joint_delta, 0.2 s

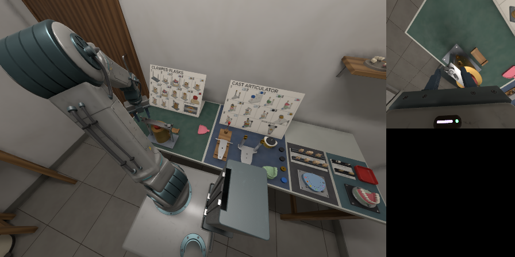R joints 13 21 -39 118 19 47 -20, 349 -302 189, 0 1 -100, -69 -72 -1, 49. Torso joints 582. Base. Head -74 54. Camera -56 79 734, 17 -57 -80, -96 -28 0

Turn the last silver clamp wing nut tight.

R500500500500500500500482 B500500500
